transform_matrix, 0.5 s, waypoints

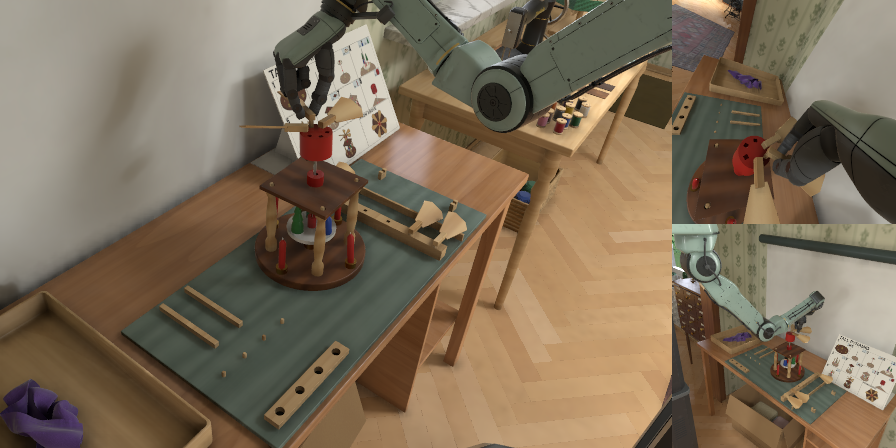R 671 67 320, -11 3 -99, 42 91 -2, 1, tips 19 41 148, 22 67 150, 8 54 76, -13 51 68. Base. Camera 30 777 821, 48 -62 -62, -75 -66 8
matrix: -0.900 0.421 -0.110 0.671 0.420 0.907 0.034 0.067 0.115 -0.016 -0.993 0.320; gripper: 0.001; thumb: 0.019 0.041 0.148; index: 0.022 0.067 0.150; middle: 0.008 0.054 0.076; ring: -0.013 0.051 0.068
base: 0.000 0.000 0.000

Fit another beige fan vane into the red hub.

matrix: -0.900 0.421 -0.109 0.670 0.420 0.907 0.034 0.066 0.113 -0.015 -0.993 0.319; gripper: 0.000; thumb: 0.021 0.050 0.145; index: 0.023 0.057 0.147
